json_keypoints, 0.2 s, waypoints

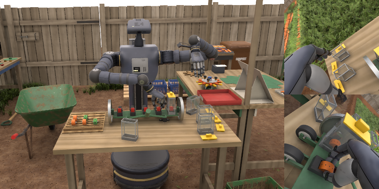R 469 89 91, 0 0 -100, 6 100 0, 20, tips 16 27 124, 24 61 125, 7 62 125, -10 43 56, -22 42 51. L 466 321 315, 0 0 -100, -100 4 0, 96, tips 15 12 123, 21 -106 124, 4 -106 125, -13 -107 122, -28 -104 102. Base. Camera 2091 -179 750, -94 9 -33, 10 99 -1
{"right": {"points": [469.0, 88.0, 210.7, 467.9, 68.7, 90.6, 470.1, 108.5, 90.7], "thumb": [15.7, 26.6, 124.1], "index": [24.1, 61.3, 125.3], "middle": [6.6, 61.7, 125.2], "ring": [-10.3, 43.1, 55.6], "little": [-21.9, 41.8, 51.0]}, "left": {"points": [466.1, 320.2, 434.5, 408.1, 322.9, 314.6, 524.0, 318.8, 314.5], "thumb": [15.1, 12.0, 123.1], "index": [21.1, -105.7, 124.2], "middle": [4.0, -106.2, 125.3], "ring": [-12.5, -106.9, 121.5], "little": [-28.1, -104.4, 102.2]}, "base": [0.0, 0.0, 0.000]}

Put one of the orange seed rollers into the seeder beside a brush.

{"right": {"points": [468.9, 85.5, 211.5, 467.6, 63.4, 91.4, 470.1, 108.8, 91.6], "thumb": [15.7, 23.2, 124.1], "index": [24.1, 64.8, 125.3], "middle": [6.6, 65.2, 125.2], "ring": [-10.5, 43.4, 55.4], "little": [-21.5, 41.7, 51.0]}, "left": {"points": [466.2, 320.2, 434.6, 408.1, 322.9, 314.7, 524.0, 318.8, 314.6]}}
